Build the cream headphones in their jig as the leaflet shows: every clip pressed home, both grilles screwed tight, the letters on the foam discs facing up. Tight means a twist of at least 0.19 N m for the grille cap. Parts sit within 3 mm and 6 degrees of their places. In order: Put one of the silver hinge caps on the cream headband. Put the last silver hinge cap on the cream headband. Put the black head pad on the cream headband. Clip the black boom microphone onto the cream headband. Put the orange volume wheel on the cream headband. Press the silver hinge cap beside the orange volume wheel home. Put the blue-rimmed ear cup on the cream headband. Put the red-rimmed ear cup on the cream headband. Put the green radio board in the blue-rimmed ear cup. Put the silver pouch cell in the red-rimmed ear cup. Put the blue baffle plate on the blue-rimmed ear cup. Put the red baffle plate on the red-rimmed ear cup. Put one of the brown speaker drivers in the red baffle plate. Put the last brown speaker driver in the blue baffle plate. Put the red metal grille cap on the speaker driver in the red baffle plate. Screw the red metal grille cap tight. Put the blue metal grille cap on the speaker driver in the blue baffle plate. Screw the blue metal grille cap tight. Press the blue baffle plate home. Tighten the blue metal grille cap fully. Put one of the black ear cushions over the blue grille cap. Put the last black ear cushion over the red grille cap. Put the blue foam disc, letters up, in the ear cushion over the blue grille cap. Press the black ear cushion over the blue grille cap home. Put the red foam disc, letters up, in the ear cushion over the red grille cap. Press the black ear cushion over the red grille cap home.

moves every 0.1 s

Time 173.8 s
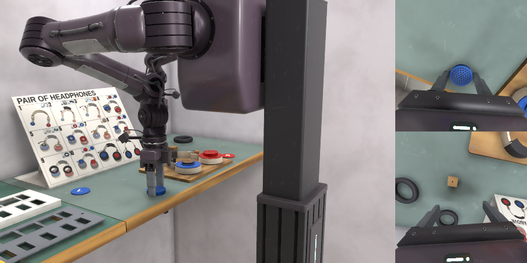C511 R458578623500600500466500406104e525484600 L468596501500600500522500597055e414493464

L500499499500499500460
L500499498500500500490
L500500498501500500490
L500500499501500500490
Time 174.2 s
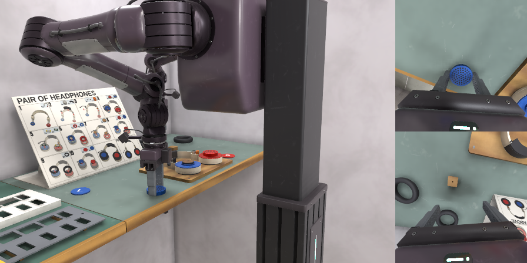C511 R458578623500600500466500406104e525484600 L468596501500600500522500598054e414493464

hold
hold
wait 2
L501490500e501490502
L503481503e502486504
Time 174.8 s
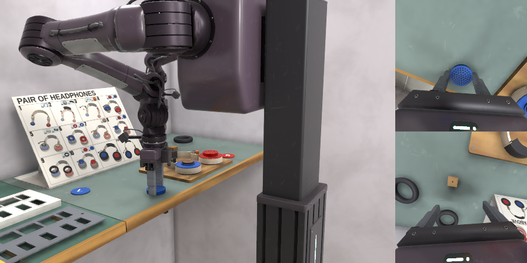C511 R458578623500600500466500406104e524483600 L468594502500600500522500598054e414491464

L507479508500499500500
L509480513500497500500
L510484517500490500500
L511488519500482500500e509496518
